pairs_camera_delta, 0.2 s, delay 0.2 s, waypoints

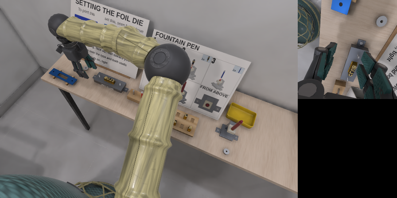R -292 -138 877, 16 59 79, 43 -76 48, 54. Base. Camera 801, 5 -51 -86

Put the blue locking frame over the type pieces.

position x=-100 y=-20 z=+6 rotation rx=+4.1 ry=-6.5 rz=+5.8
